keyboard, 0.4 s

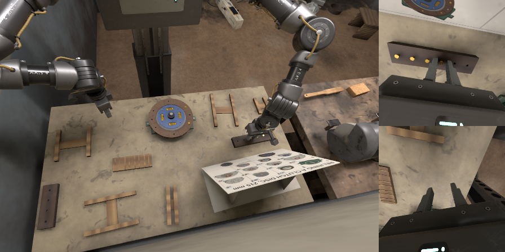R -291 766 449, 0 100 0, -54 0 84, 43. L 380 841 382, 0 100 0, -98 0 -19, 22. Base. Camera 878, 8 89 45, 100 -9 0

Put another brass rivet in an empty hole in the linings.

L> x22
